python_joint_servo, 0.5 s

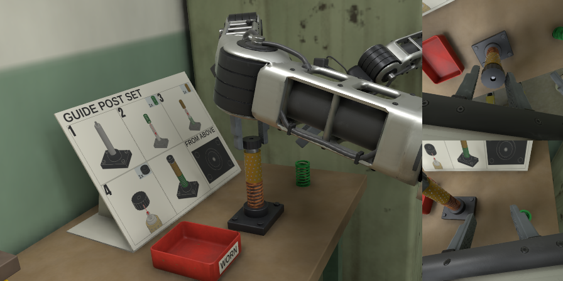R joints 108 55 -108 123 -119 51 55, 495 -134 144, 63 32 -71, 45 -89 0, 58. L joints 104 6 -93 60 103 -96 -150, 522 15 176, 0 0 -100, -41 -91 0, 44. Torso joints 374. Camera 6 659 454, 66 -68 -31, -74 -67 -9
right.servo_j([1.884, 0.952, -1.878, 2.148, -2.074, 0.884, 0.966])
right.gripper.move(0.058)
left.servo_j([1.823, 0.108, -1.624, 1.047, 1.801, -1.675, -2.616])
left.gripper.move(0.044)
torso.move(0.374)

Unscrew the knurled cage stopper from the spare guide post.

right.servo_j([1.884, 0.950, -1.878, 2.148, -2.074, 0.884, 0.966])
left.servo_j([1.842, 0.109, -1.662, 1.048, 1.835, -1.653, -2.235])
left.gripper.move(0.004)
